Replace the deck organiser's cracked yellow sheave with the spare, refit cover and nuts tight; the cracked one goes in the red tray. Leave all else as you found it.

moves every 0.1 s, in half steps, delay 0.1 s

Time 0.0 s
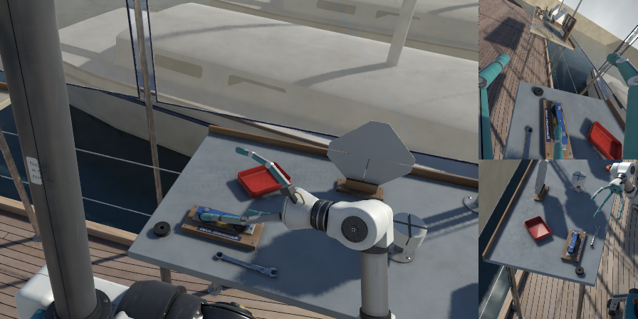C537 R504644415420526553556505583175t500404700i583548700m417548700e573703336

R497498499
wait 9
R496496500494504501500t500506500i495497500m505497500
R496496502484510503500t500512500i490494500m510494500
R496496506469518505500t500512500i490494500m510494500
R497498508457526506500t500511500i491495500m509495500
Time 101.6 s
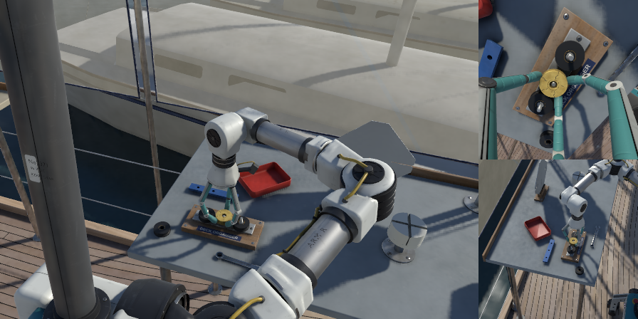C537 R497697448500600500472500404040t500463699i518511699m482511699e566617392

R501444506500502500500i485486494m515490494
R517446536500506500500
R535458572500510500500
R555476607499514498500i485486494m514490495
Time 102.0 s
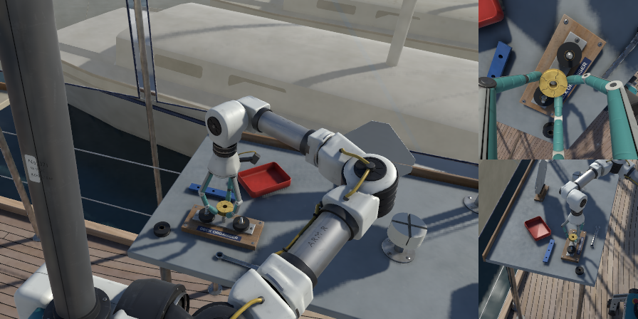C537 R499688451500600500470500405040t500462699i519511699m483510699e565615393

R563490625499516498500
R569498631501518497500
R568500634502518499500
R568502634502518499500i485486494m513489495
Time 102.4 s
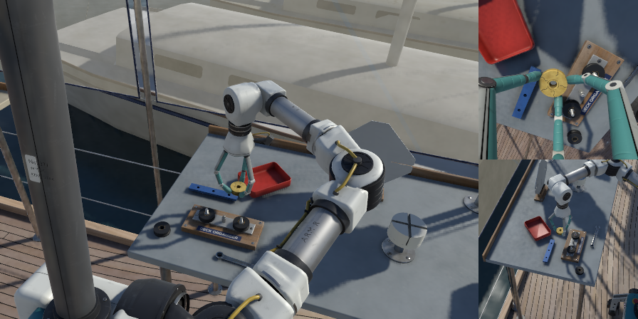C537 R508687468500600499463499407040t500462699i519511699m483510699e560616397

R567504632502518499500
R563508625504518498500
R559514614504516498500
R542528582504512498500
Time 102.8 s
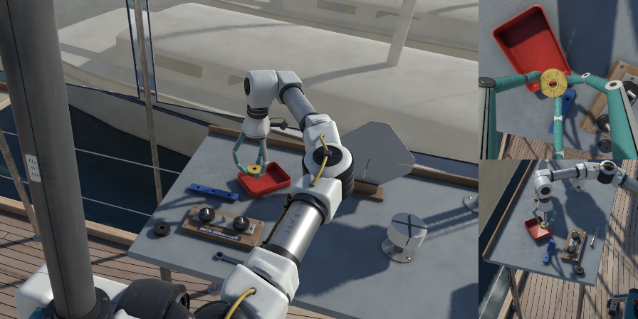C537 R521688493499600499452498412040t500462699i519510699m483510699e544621410

R523544546
R507542516
hold
hold
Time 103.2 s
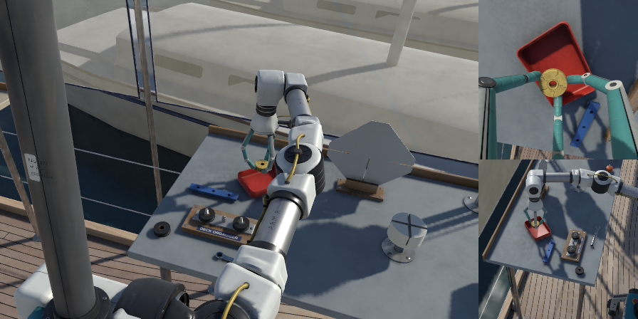C537 R525694502499600499449499414040t500462699i519510699m483510699e538626413

hold
R497516499i486485494m512490495
R500534500502502499500
R500548500
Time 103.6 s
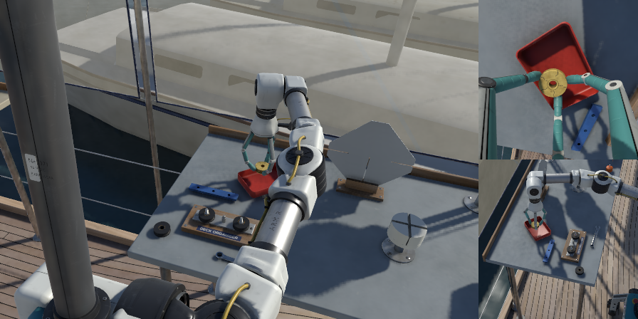C537 R525696502500600500449500414040t500462699i519510699m483510699e539627413

R500548500
R497538497500500500500
R497528497
R497514497m511490496
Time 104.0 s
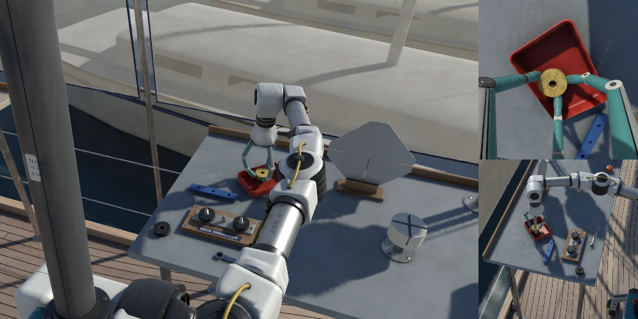C537 R526704502500600500448500415040t500462699i519510699m483509699e539631413

hold
hold
hold
hold
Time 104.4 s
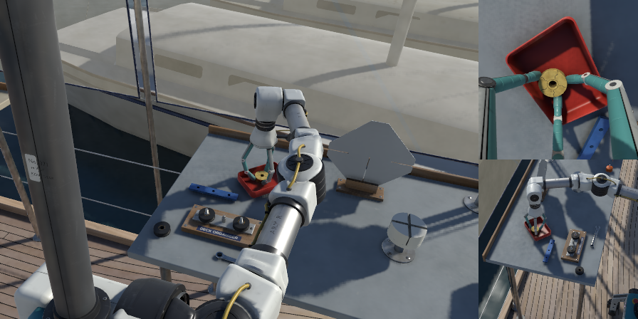C537 R526705503500600500448500415040t500462699i519510699m482509699e539632413

R498498496
hold
R498500496
hold
Ri486485494m510490496
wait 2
Rt500508499i493492497m505495498
Rt500501500i500500501m501500500
Rt500499500i501501500m499501500
Rt500499500i502501500m499501500
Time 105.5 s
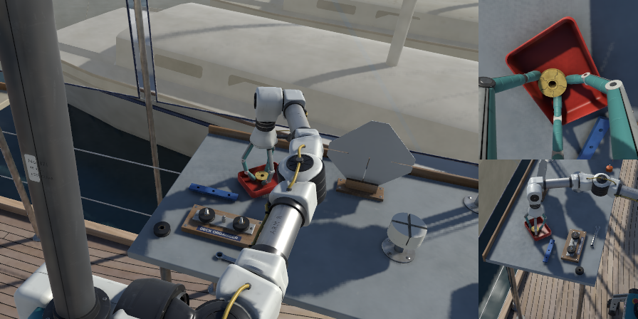C537 R526705502500600500448500415042t500460699i519510699m481510699e539632413

Rt500498500i502501500m498501500
Rt500498500i503501500m498501500
Rt500495500i510506500m492505500
Ri516509500m488507500
Rt500498500i516510500m488508500
Rt500502500i512508500m491506500
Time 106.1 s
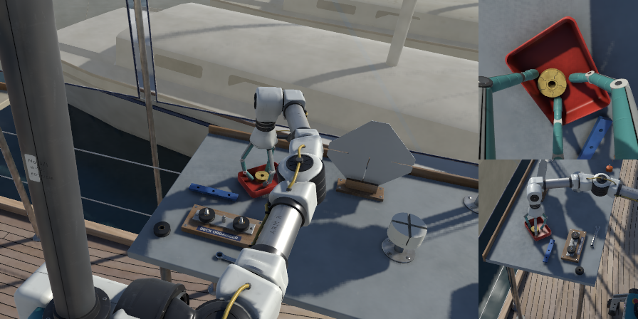C537 R526706502500600500448500415063t500454699i531517699m472516699e539632413

Rt500503501i507505501
Rt500504501i503503501m497502501
R497488497t500502501i502502501m500500501
R497474497t500505500i497498501m502499501
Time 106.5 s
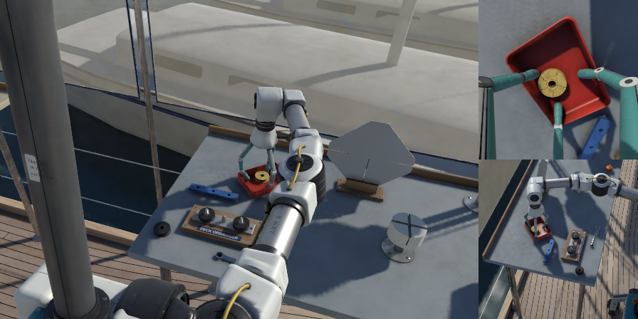C537 R526705502500600500448500415072t500457700i538522699m465520699e539632413

R497448497t500505500i496497500
R496418495m502499500
R475410479500498500500t500501499i499499499
R440420450500494500500i497498500e527446481
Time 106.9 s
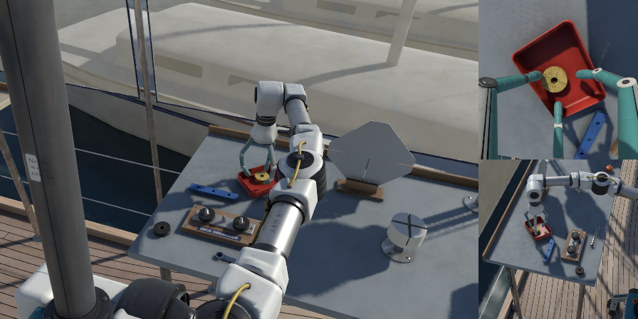C537 R526697502500600500448500415064t500463700i535520700m467519700e539626413

R404446420499490498500
R383470402499488498500
R372486393498488501500i499500500
R368494393498488501500t500501501
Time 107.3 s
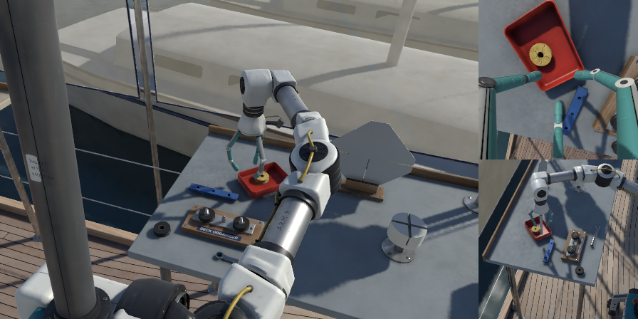C537 R511688490501600501453501412063t500462699i532518700m467519700e547618407

R368498393498486501500
R368498393498486501500
R368498393498486501500
R370498392499486503500
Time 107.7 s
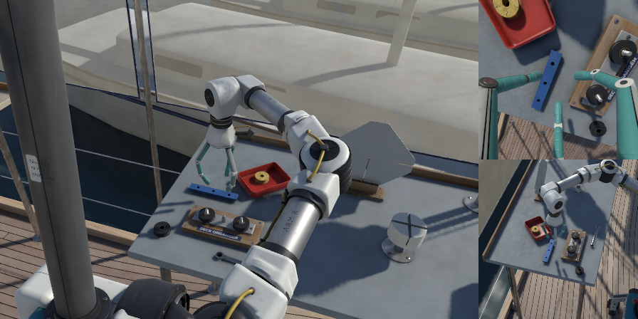C537 R489688473501600501460501408062t500463700i532519700m467519700e548615406

R370498392498486501500e470484511
R370496392498486501500e461484516
R374504397498488501500e454486519
R382520404498488501500
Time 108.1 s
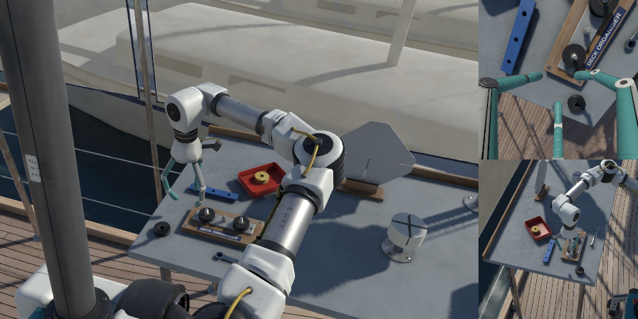C537 R468688455501600501467501406062t500463700i532519700m467519700e541612408

R409538425
R444552455498494501500
R476550480
R495532494
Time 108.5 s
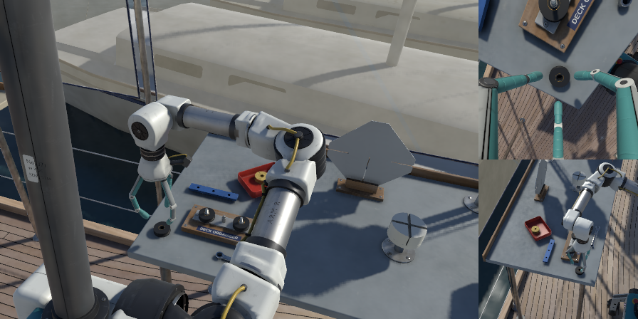C537 R453694444501600500472500404062t500463700i532519700m467519700e535614411

hold
hold
hold
hold
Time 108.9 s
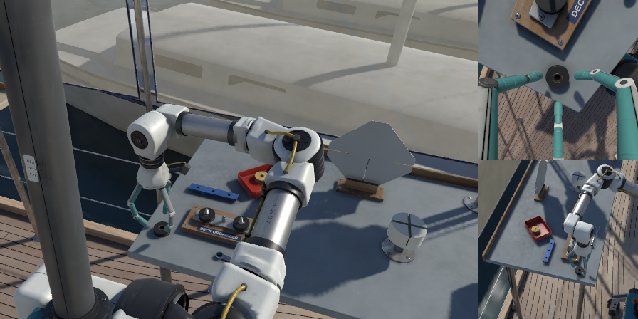C537 R453697443500600500472500404062t500463700i532519700m467519700e536615412

hold
hold
R498498501
hold
R498500501
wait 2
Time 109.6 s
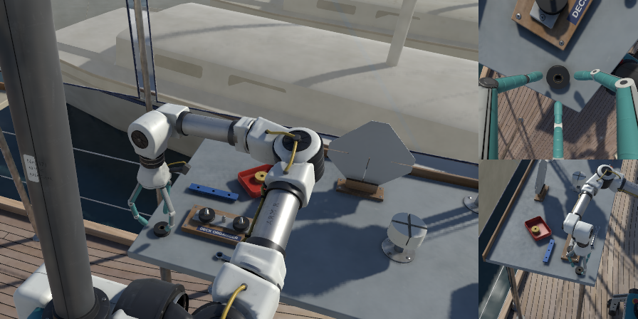C537 R453697444500600500472500404062t500463700i532519700m467519700e536615412

R499510498
R501522497
R501530497
R501530497
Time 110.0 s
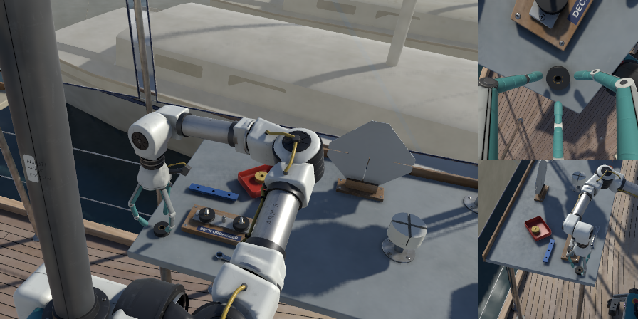C537 R454700443500600500472500404062t500463700i532519700m467519700e536617412

R499528498
R499526498
R499518498
hold
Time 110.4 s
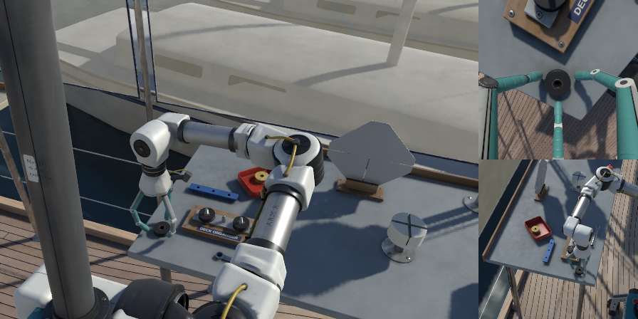C537 R454704443500600500472500404062t500463700i532519700m467519700e536619412

hold
hold
R497498499i490494500m511494500
Ri491495501m509495501
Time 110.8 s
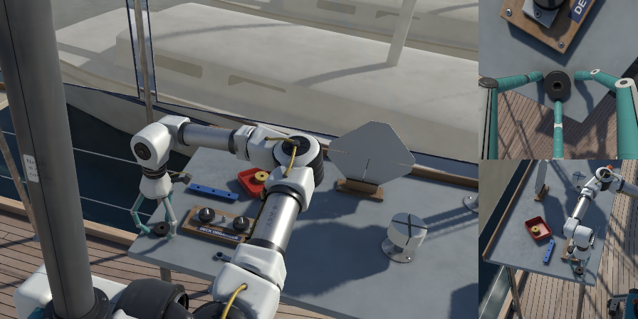C537 R454706443500600500472500404062t500463700i532519700m467519700e536619413

Ri491495501m509495501
Ri491495501m510494500
Ri490494499m511494499
Ri489493499m511493499
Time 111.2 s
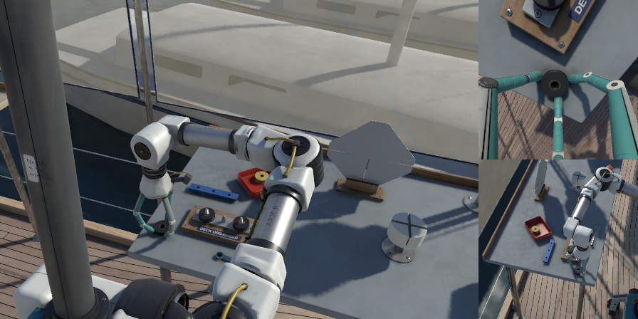C537 R454706443500600500472500404043t500462700i520512701m480511701e536619413

Ri488493497m513493497
Rt500503499i489494498m514493496
Rt500505499i491495498m512494496
Rm510495497
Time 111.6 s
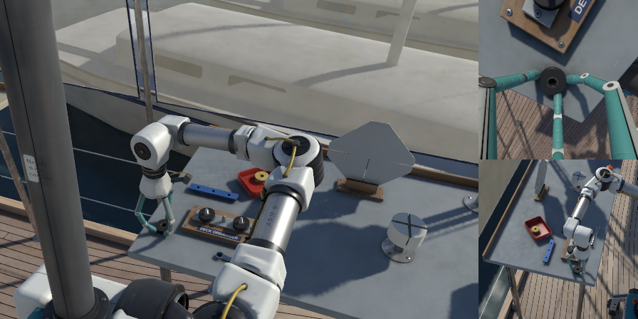C537 R454705443500600500472500404041t500459700i518510701m484508701e536619413

Ri492494498
hold
hold
R497480499
R497460499
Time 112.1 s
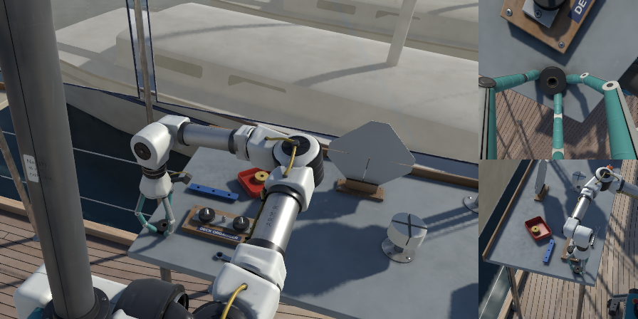C537 R454705443500600500472500404041t500459700i519510702m485508701e536619413

R499424498
R508404499
R539410504
R576436507
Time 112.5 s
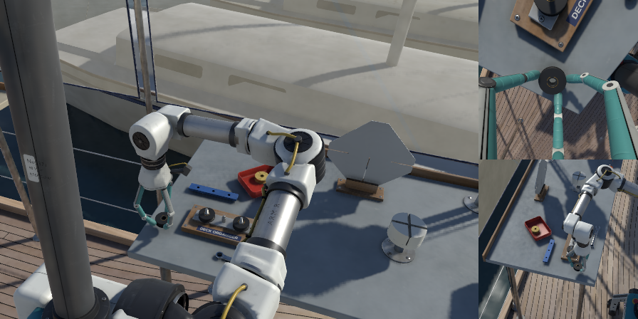C537 R454696443500600500472500404041t500459700i519510702m485508701e537615411

R610466509e588490451
R626484511
R629494509
R628498510
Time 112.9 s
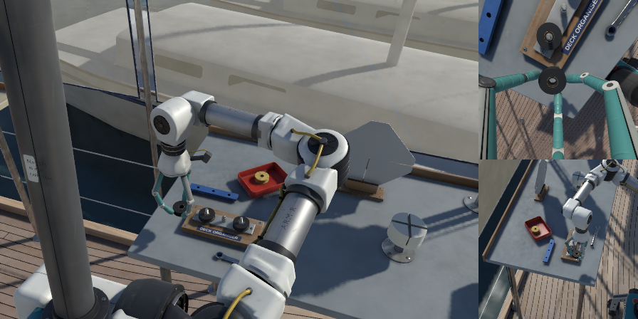C537 R472688445500600500472500404041t500459700i519510702m485508701e553612402

R623500510
R612504509
R580514507
R546526503
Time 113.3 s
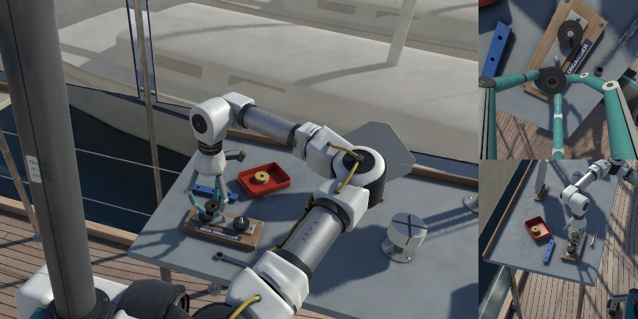C537 R493688447499600500472499404041t500459700i519510702m485508701e565615393

R516526501
hold
hold
hold
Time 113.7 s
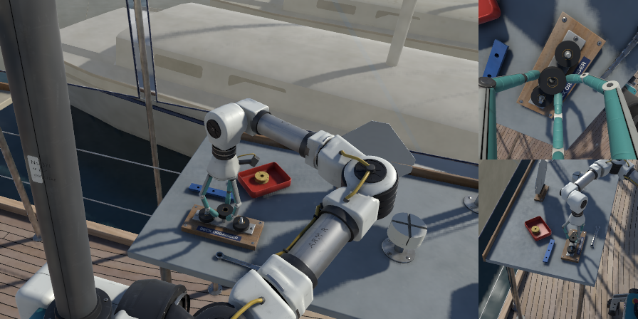C537 R497692447500600499472499404041t500459700i519510702m485508701e566617392

hold
R495500498
R492502497
R491506495
R494510496
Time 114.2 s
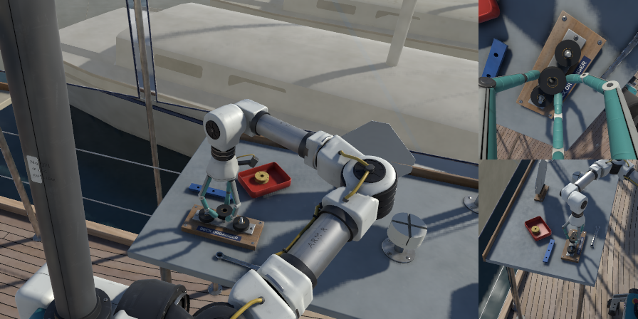C537 R496693447500600500472500404041t500459700i519510702m485508701e566617393

R497512497
R499512498
R499510498
R497510499
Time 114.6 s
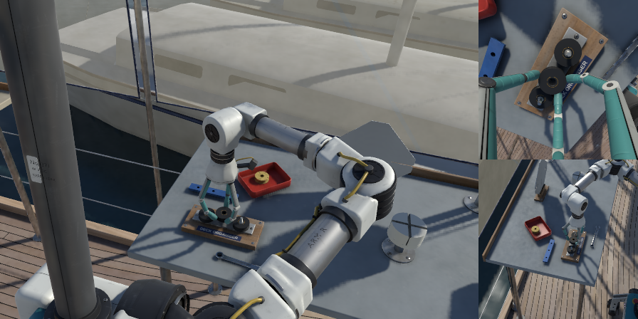C537 R496695447500600500472500404041t500459700i519510702m485508701e566618393

R497512499
R497512499
R497512499
R497512499
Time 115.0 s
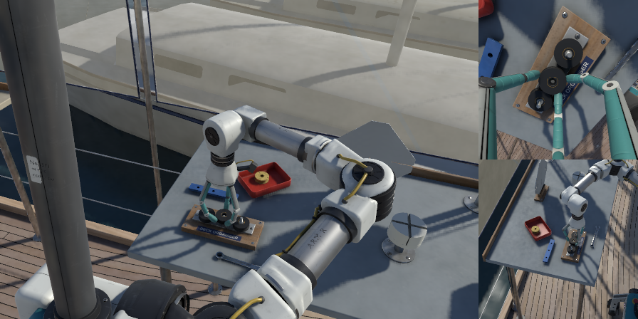C537 R496697447500600499472500404041t500459700i520510702m485509701e566619393

R497512499
R497510499
R497506499
hold
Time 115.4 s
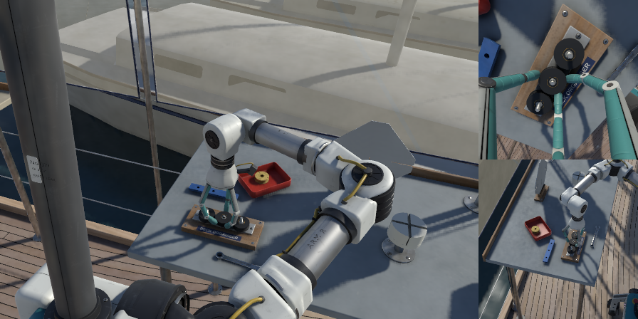C537 R496699447500600499472499404041t500459700i520510702m485509701e566620393

hold
hold
Rt500481500i510506500m491505500
hold
Rt500481500i510506500m492505499
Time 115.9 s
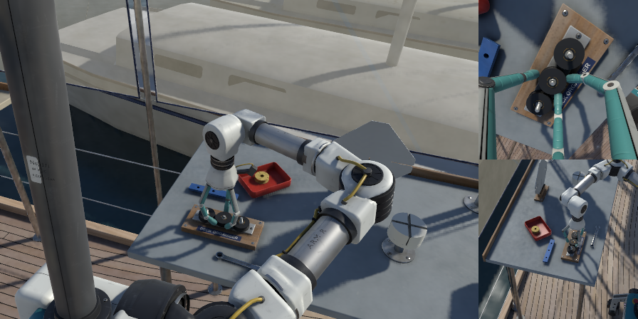C537 R496699447500600500472500404059t500445700i526513702m480512701e566620393

Rt500483499i504503499m492505499
Ri499500499m496503500
Rt500490500i498500498m497502500
Rt500493501i498500499
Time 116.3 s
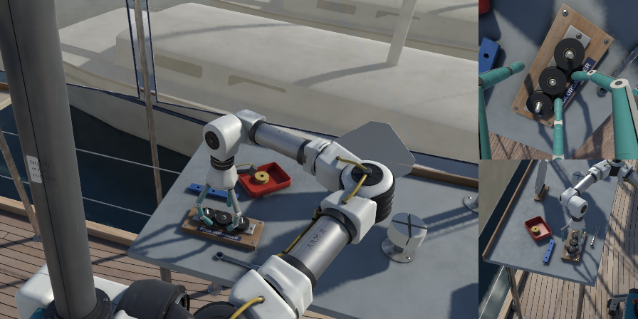C537 R496699447500600500472500404078t500428699i528515701m473516700e566620393

Rt500494501i499500499
Rt500493500
Rt500492500
Rt500492500
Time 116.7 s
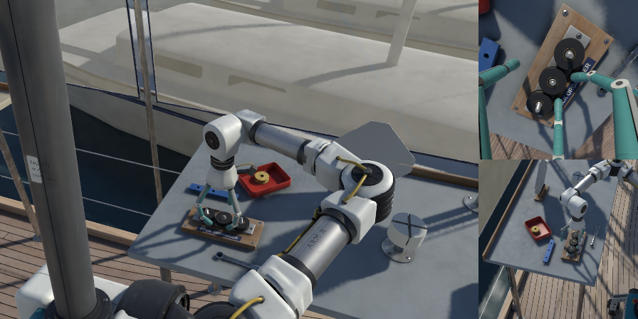C537 R496699447500600500472500404083t500419700i527515700m473516700e566620393

Rt500493500
Rt500492499
Rt500491499
R497488499t500491498e504492494
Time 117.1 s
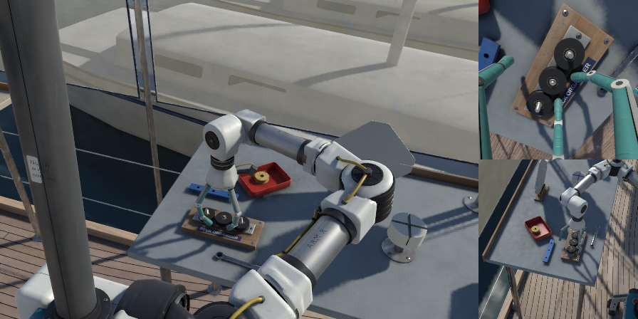C537 R496699447500600500472500404089t500409700i527515700m473516700e566620393

R497472499t500492498
R497448503502494499500t500492498
R494426511500484500500
R492428535499456498500
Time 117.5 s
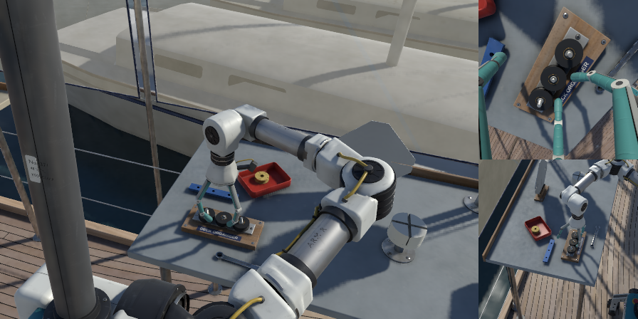C537 R496693448500600500475500403097t500397697i527515700m473516700e566617393

R487450563498420496500
R483476587498390496500
R480496601497374497500e433514557
R480500606497368497500
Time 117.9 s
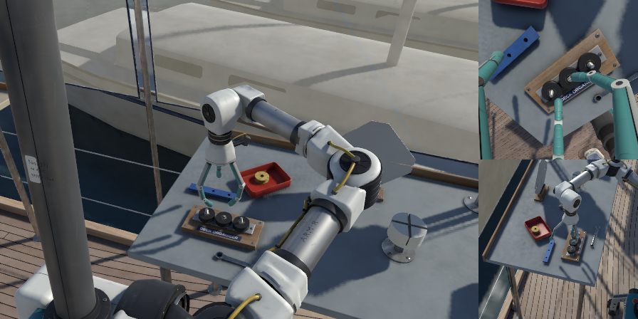C537 R494687460501600499527498404098t500396697i527515700m473516700e557616400

R480502606497368497500
R481510603497370497500
R482528596497378497500
R486546575497404499500
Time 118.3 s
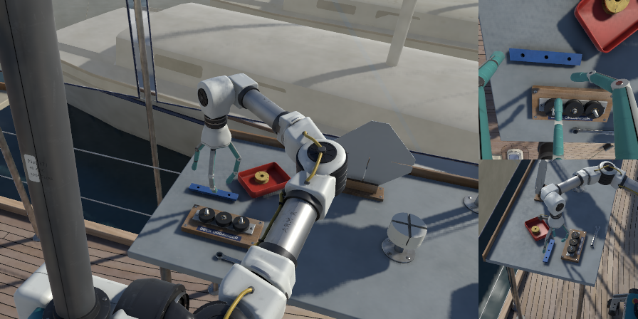C537 R492689478504600497585495448098t500396697i527515700m473516700e543620409

R491558544500440500500
R497552517502474499500
R499532503
hold
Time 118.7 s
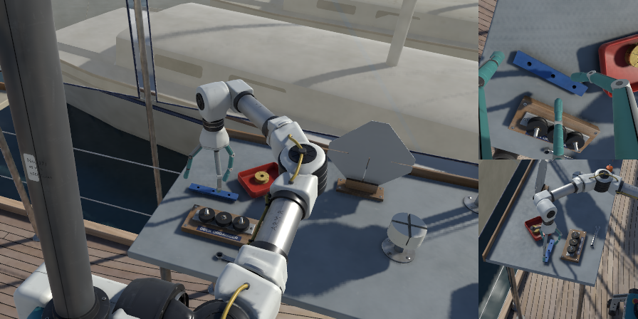C537 R491698484505600498596494471098t500396697i527515700m473516700e539625412

R497500497
hold
hold
hold
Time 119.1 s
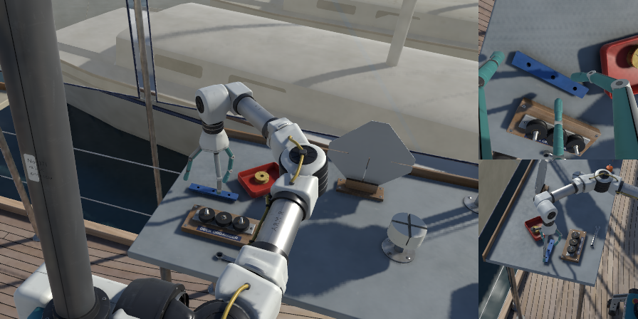C537 R491698484505600498596495471098t500396697i527515700m473516700e539625412

hold
R499514498
R501532497
R501542497500498500500
R501538497
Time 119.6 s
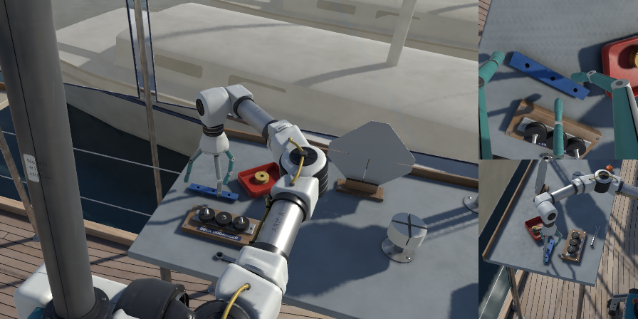C537 R491702484505600498596494471098t500396697i527515700m473516700e540627412

R499524498
hold
hold
hold
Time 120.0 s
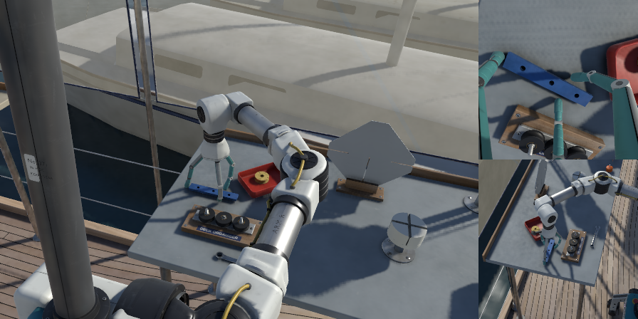C537 R491705484505600499596495472098t500396697i527515700m473516700e540629412

hold
Rt500506502i491495501m509495501
hold
Ri491495500m509495500
Ri489494499m510494499
Ri490494499m510494499
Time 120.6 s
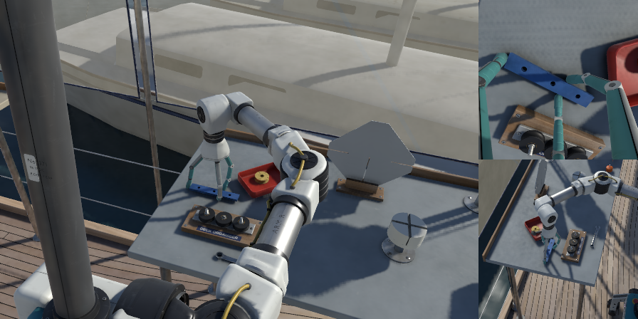C537 R491705484505600499596495472081t500402699i519511701m481511701e540629412

Ri489494498m511494498
Ri487495498m512494498
Rt500503501m512496497
Rt500505502i488497497
Rt500506503
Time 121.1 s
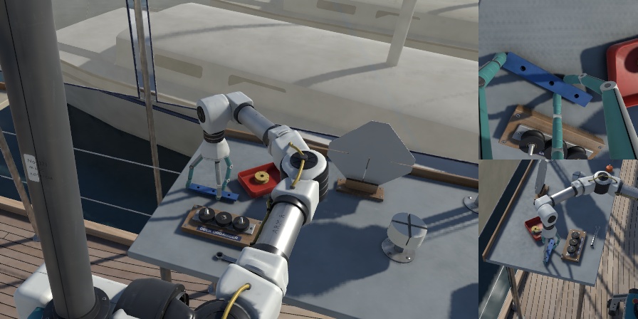C537 R491705484505600499596495472078t500401699i517508702m483508702e540629412

Rt500507503
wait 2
R497486499
R497468499
R497438499
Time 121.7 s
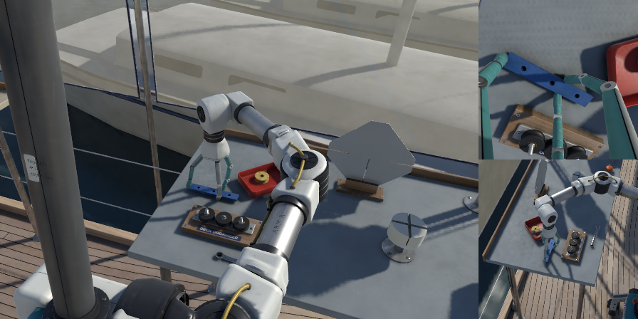C537 R491704484505600498596495472078t500402699i517508702m483508702e540628412

R499414494
R505412472
R513426446
R520452418
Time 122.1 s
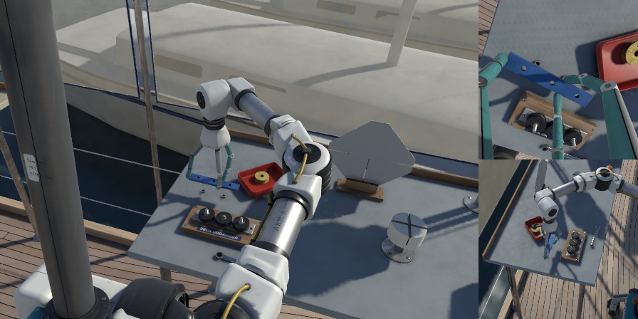C537 R492692482505600499596495472078t500402699i517508702m483509702e541623411

R525474401
R527490391e583488445
R528498388
R526498394
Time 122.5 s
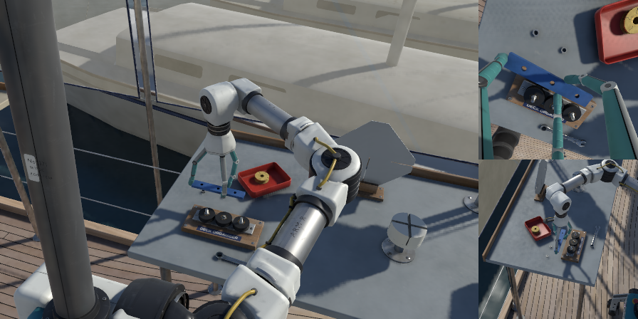C537 R497688463505600499596495472078t500402699i517508702m483509702e556618401

R523500402
R517508426
R510518454
R502518479
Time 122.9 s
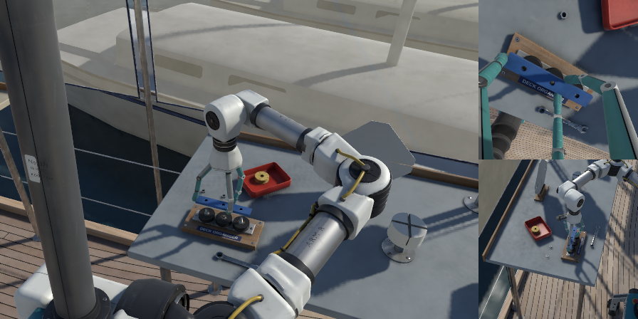C537 R501689450505600499596495472078t500402699i517508702m483509702e565619394

hold
hold
hold
hold
R497500499
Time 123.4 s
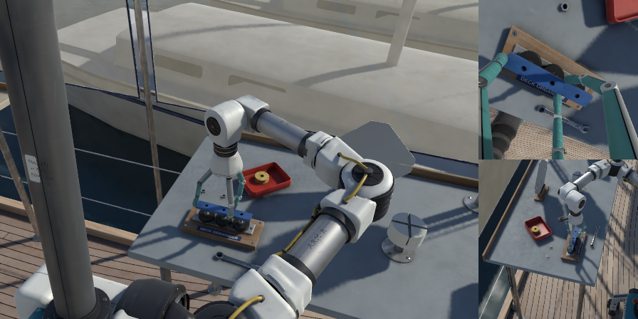C537 R501691449505600499596495472078t500402699i517508702m483509702e565620394

R497504499
R497508499
R499510498
R499510498
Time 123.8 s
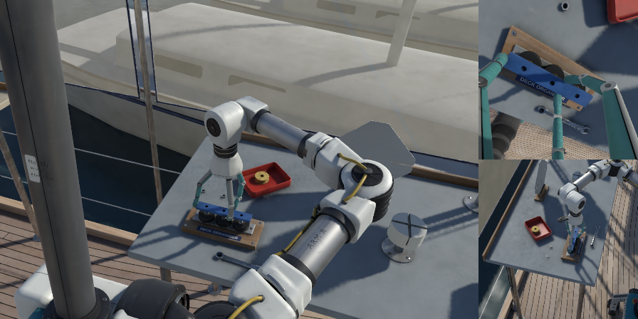C537 R501693449505600498596495472078t500402699i517508702m483509702e566621394

R497510499
R497510499
R497510497
R497510497
